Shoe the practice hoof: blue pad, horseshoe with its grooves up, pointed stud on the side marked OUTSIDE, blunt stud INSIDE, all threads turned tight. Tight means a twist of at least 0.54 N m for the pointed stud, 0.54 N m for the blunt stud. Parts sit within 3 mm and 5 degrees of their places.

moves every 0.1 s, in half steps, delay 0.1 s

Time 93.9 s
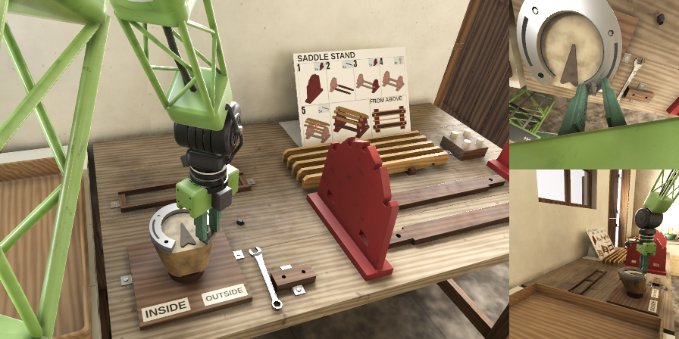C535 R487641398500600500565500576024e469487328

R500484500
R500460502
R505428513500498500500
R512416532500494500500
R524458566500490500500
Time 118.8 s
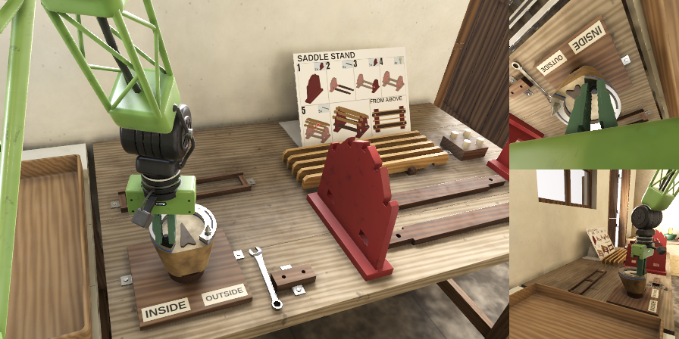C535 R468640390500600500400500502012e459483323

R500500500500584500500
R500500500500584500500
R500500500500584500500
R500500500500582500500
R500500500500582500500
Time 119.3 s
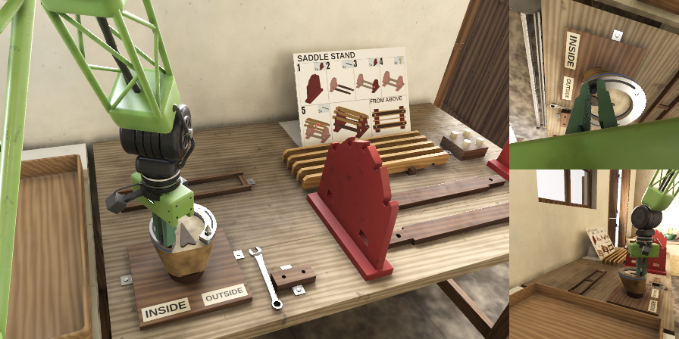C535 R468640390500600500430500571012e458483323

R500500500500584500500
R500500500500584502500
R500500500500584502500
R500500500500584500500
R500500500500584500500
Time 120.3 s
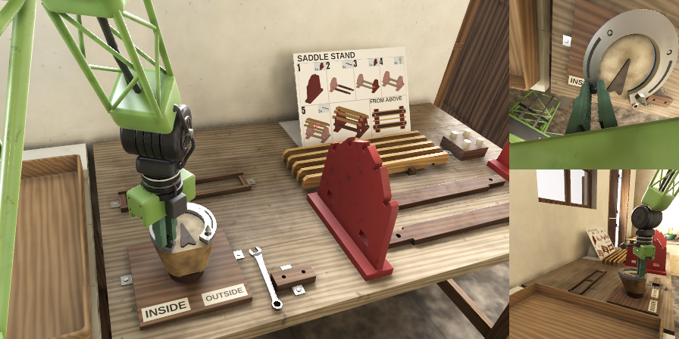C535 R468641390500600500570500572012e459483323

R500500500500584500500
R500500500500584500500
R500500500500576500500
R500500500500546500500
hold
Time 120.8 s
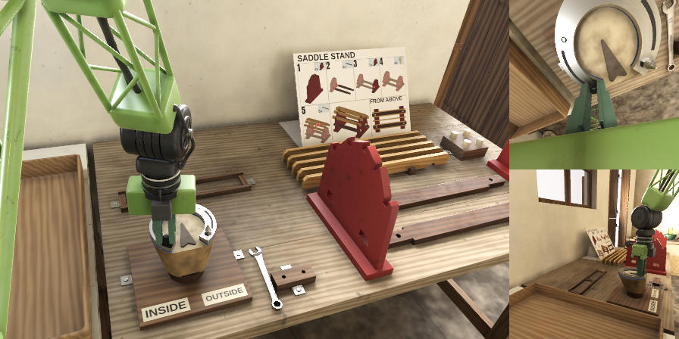C535 R468641390500600500600500507012e459483323

hold
R500500500500494500510
R500500500500466500508
R500500500500434500500
R500500500500418500500
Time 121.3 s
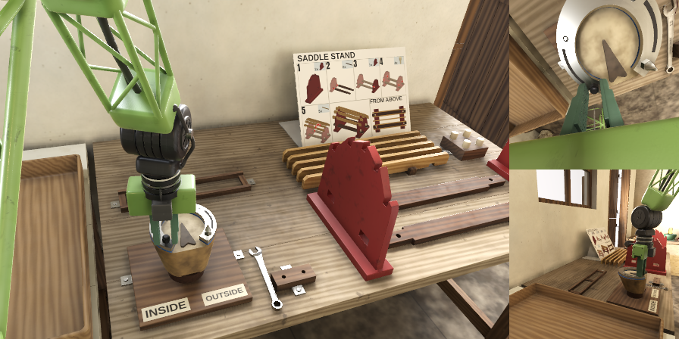C535 R468641390500600500598500522020e459483323

R500500500500416500500
R500500500500418500500
R500500500500418500500
R500500500500416500500
R500500500500416500500
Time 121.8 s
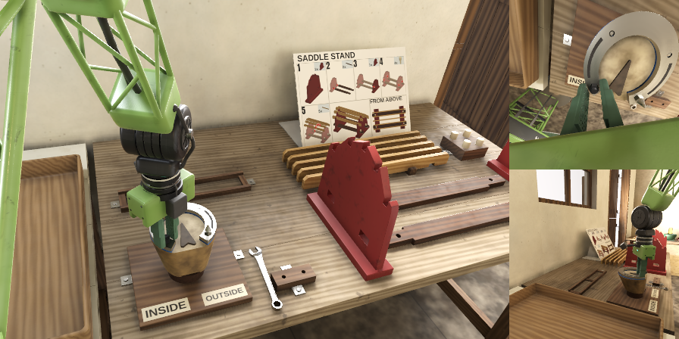C535 R468641390500600500555500584020e459483323

R500500500500416500500
R500500500500416500500
R500500500500418500500
R500500500500418500500
R500500500500416500500
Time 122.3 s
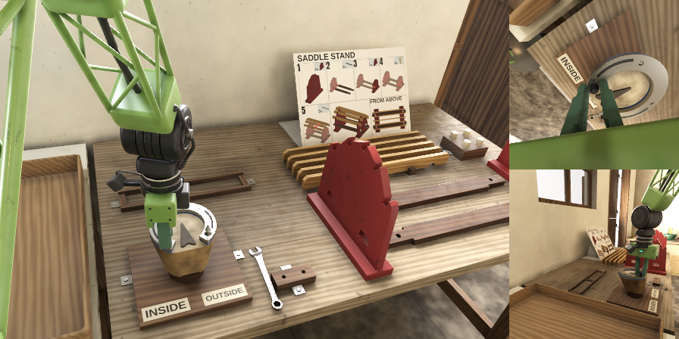C535 R468641390500600500481500598020e459483323

R500500500500416500500
R500500500500416500500
R500500500500416500500
R500500500500418500500
R500500500500418500500
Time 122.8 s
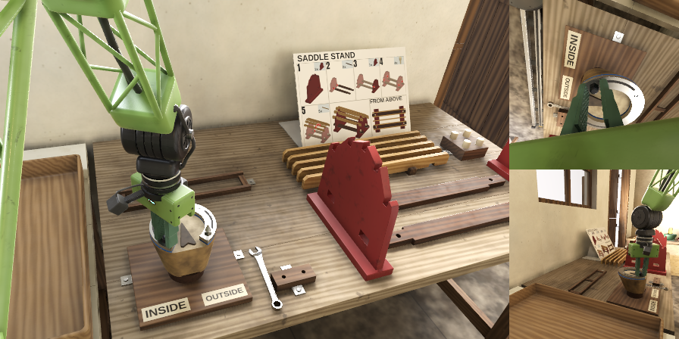C535 R468641390500600500417500556020e459483323

R500500500500416500500
R500500500500416500500
R500500500501416498500
R500500500501416498500
R500500500500418500500
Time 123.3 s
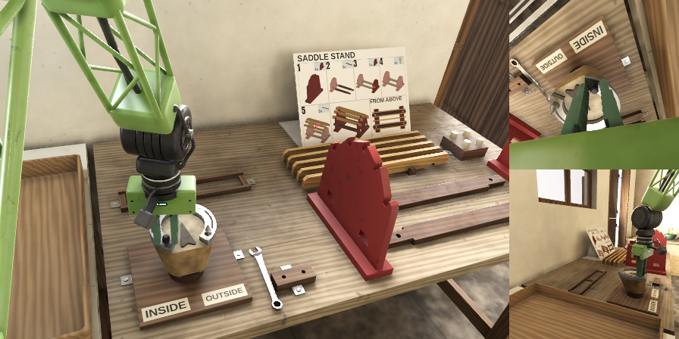C535 R468641390500600501402500482020e459483323

R500500500500418500500
R500500500500416500500
R500500500500416500500
R500502502500416500500
R500500500500416498500
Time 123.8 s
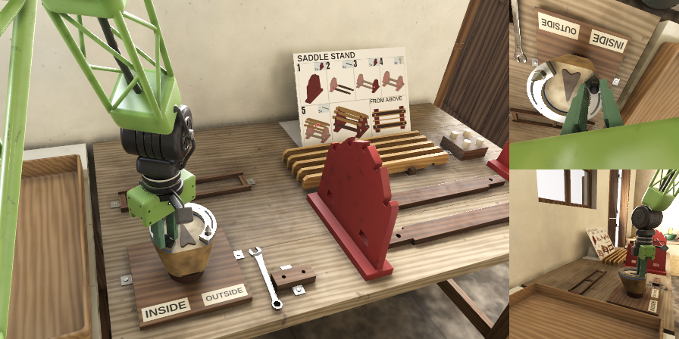C535 R468641390500600501442500419020e459483323

R500500500500418498500
R500500500500418500500
R500500500500416500500
R500500500500416500500
R500500500500416500500
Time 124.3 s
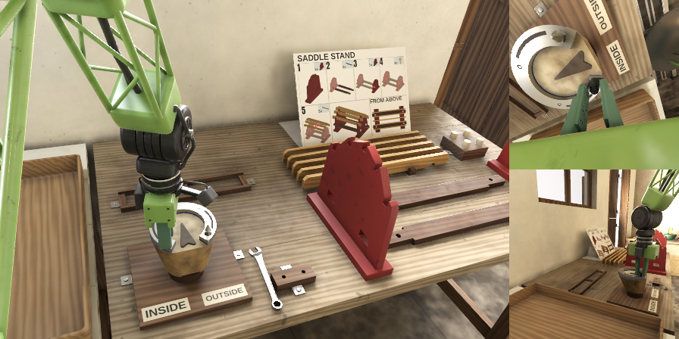C535 R468641390500600500516500401020e459483323

R500500500500428500500
R500500498500458500500
R500500500
hold
hold
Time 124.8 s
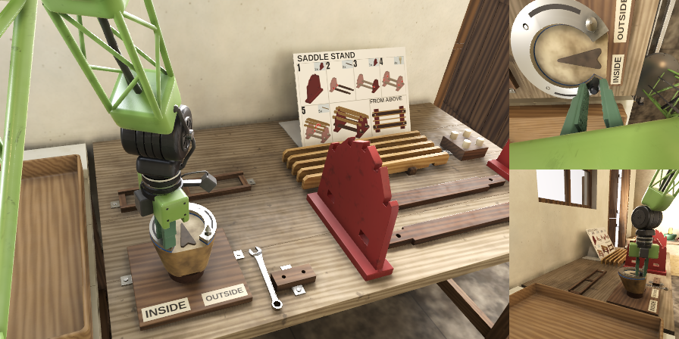C535 R468641390500600500555500416020e459483323

R500500500500500500480
hold
hold
hold
R500500500500510500500
R500500500500542500500
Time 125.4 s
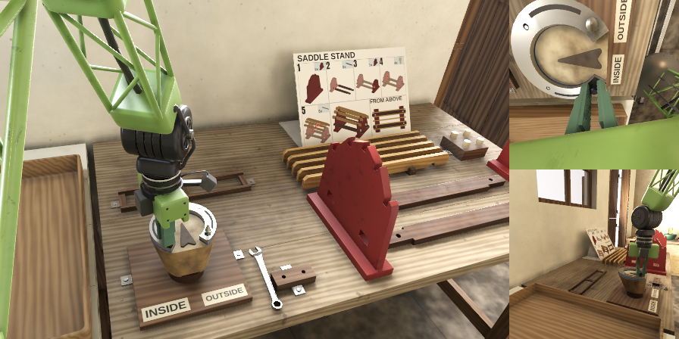C535 R468641391500600500555500416012e459483324

R500500500500570500500
R500500500500582500500
R500500500500584500500
R500500500500584500500
R500500500500582500500
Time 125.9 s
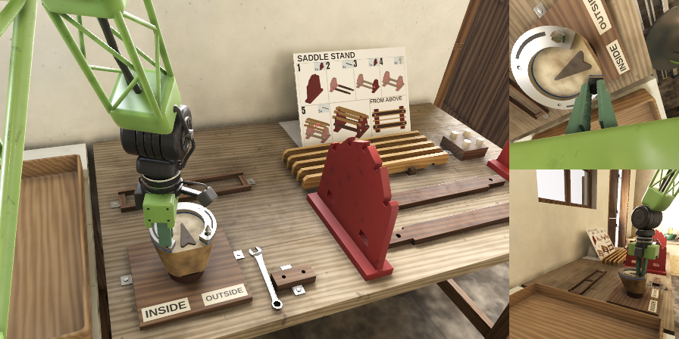C535 R468641390500600500499500400012e459483324

R500500500500582500500
R500500500500584500500
R500500500500584500500
R500500500500584502500
R500500500500584502500
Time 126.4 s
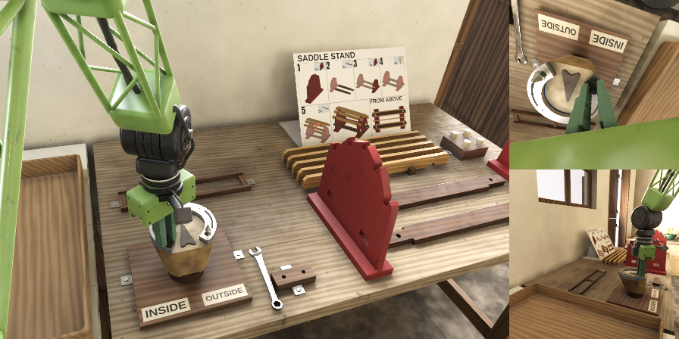C535 R468641390500600500429500429012e459483324

R500500500500582500500
R498500500500582500500
R500500500500584500500
R500500500500584500500
R500500500500584500500
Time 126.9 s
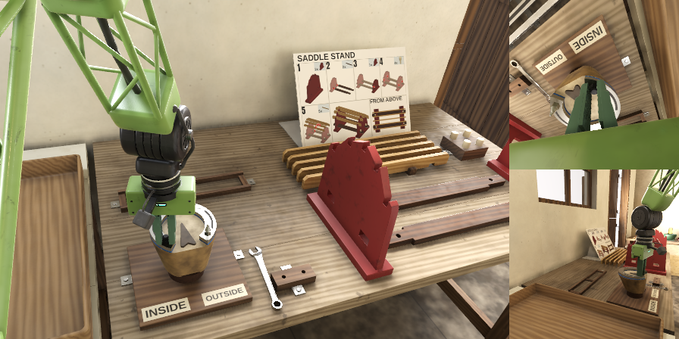C535 R468641390500600500400500499012e459483324

R500500500500584500500
R500500500500582500500
R500500500500582502500
R500500500500584502500
R500500500500584500500
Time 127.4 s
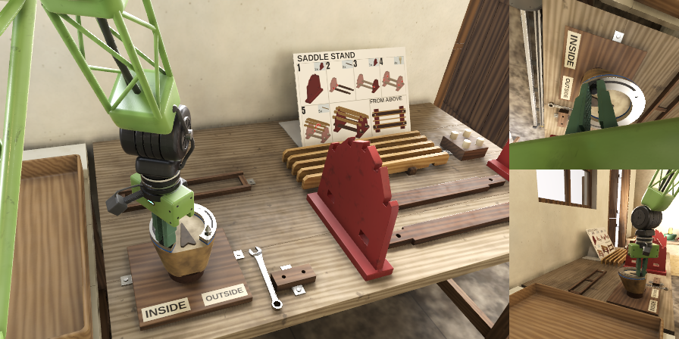C535 R468641390500600500428500569012e459484324

R500500500500584500500
R500500500500584500500
R500500500500582500500
R500500500500582500500
R500500500500584500500
